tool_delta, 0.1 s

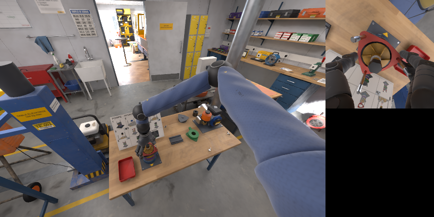R -116 742 430, 0 100 0, -61 0 -79, 110, tips 0 -70 177, 15 63 178, -15 63 178. Base. Camera 883, 0 64 77, 100 0 0

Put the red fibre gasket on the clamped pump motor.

R500500510500499500485t500512501i500491500m500491500 B500500500
